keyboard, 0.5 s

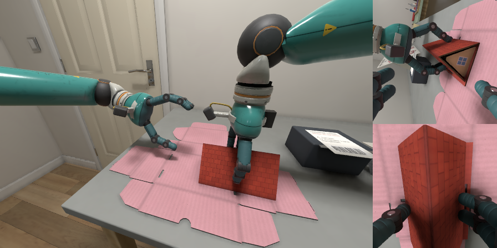R 115 206 223, 0 100 0, 26 0 97, 58, tips 0 -39 145, 12 37 147, -12 37 146. L -19 140 284, 90 30 -30, -35 93 -9, 100, tips 0 59 146, 12 -58 147, -12 -58 147. Base. Head 6 25. Camera 1048, 0 42 91, 100 0 0

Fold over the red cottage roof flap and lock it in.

R> a1 r4 x2 middle 0 1 1
